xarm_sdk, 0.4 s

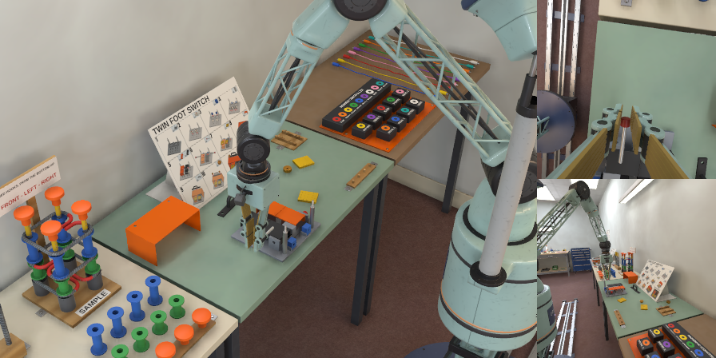R 587 371 94, 1 -2 -100, 100 -1 1, 16. Base. Camera -326 1623 1443, 46 -66 -59, -82 -57 1
arm.set_servo_cartesian([587.0, 371.0, 93.7, 179.3, 1.3, 89.3])
arm.set_gripper_position(77)
base.move(0.0, 0.0, 0.0)

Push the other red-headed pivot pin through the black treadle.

arm.set_servo_cartesian([576.0, 391.8, 56.7, 179.8, 0.3, 89.4])
arm.set_gripper_position(1)
base.move(0.0, 0.1, 0.0)
